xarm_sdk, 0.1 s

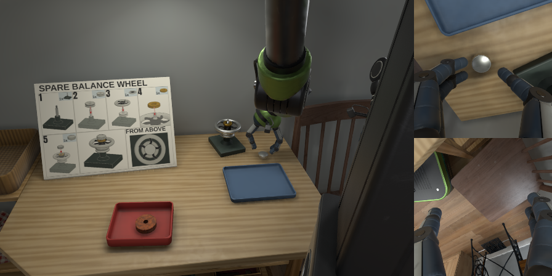R 566 -21 120, 0 0 -100, 100 0 0, 126, tips 0 -75 146, 12 74 147, -12 74 147. L 580 292 45, 0 0 -100, -13 99 0, 45, tips 0 31 145, 12 -31 147, -12 -31 146. Base. Camera -332 151 640, 79 31 -53, 37 -93 2
right.set_servo_cartesian([566.2, -20.9, 119.5, -179.9, 0.1, 90.0])
right.set_gripper_position(850)
right.move_thumb(0.0, -74.8, 145.6)
right.move_index(11.5, 73.6, 146.7)
right.move_middle(-11.5, 73.6, 146.7)
left.set_servo_cartesian([580.5, 291.9, 44.6, 179.8, -0.1, -172.3])
left.set_gripper_position(304)
left.move_thumb(0.0, 31.5, 145.2)
left.move_index(11.5, -30.8, 146.7)
left.move_middle(-11.5, -30.5, 146.4)
base.move(0.0, 0.0, 0.0)

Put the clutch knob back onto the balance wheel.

right.set_servo_cartesian([566.3, -20.9, 119.4, -179.9, 0.2, 90.0])
left.set_servo_cartesian([580.4, 291.5, 25.2, 179.8, 0.0, -172.3])
left.set_gripper_position(298)
left.move_thumb(0.0, 29.6, 145.2)
left.move_index(11.5, -28.9, 146.7)
left.move_middle(-11.5, -28.6, 146.3)
base.move(-0.1, -0.1, 0.0)
